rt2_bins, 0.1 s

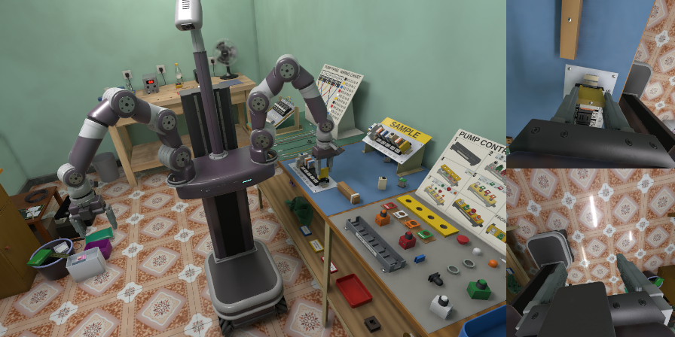R 240 -497 140, 0 0 -100, 0 -100 0, 94. L 168 421 85, 0 -2 -100, -1 -100 2, 45. Base. Camera 1147 -147 776, -84 21 -51, 30 95 -10

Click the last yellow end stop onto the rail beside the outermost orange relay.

0 128 128 128 128 128 128 0 128 128 124 128 128 128 161 128 128 128
